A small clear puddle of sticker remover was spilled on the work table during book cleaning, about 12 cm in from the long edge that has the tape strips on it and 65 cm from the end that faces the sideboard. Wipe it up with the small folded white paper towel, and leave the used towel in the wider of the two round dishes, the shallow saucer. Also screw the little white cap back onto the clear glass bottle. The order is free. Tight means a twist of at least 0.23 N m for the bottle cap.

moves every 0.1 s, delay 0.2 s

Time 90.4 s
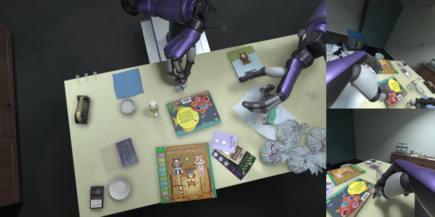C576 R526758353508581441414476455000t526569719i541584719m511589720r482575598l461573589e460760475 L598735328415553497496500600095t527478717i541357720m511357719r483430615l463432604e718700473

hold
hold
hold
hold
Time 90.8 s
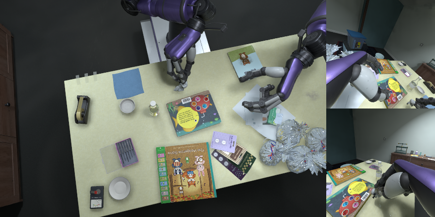C576 R526758353508581441414476455000t526569719i541584719m511589720r482575598l461573589e460760475 L598735328415553497496500600095t527478717i541357720m511357719r483430615l463432604e718700473

hold
hold
hold
hold
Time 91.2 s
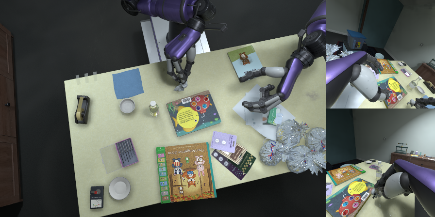C576 R526758353508581441414476455000t526569719i541584719m511589720r482575598l461573589e460760475 L598735328415553497496500600095t527478717i541357720m511357719r483430615l463432604e718700473

hold
hold
hold
hold
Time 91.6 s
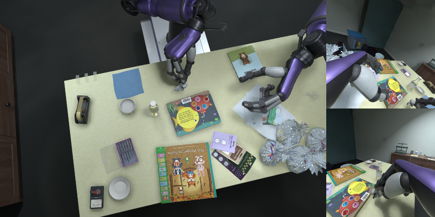C576 R526758353508581441414476455000t526569719i541584719m511589720r482575598l461573589e460760475 L598735328415553497496500600095t527478717i541357720m511357719r483430615l463432604e718700473

hold
hold
hold
hold
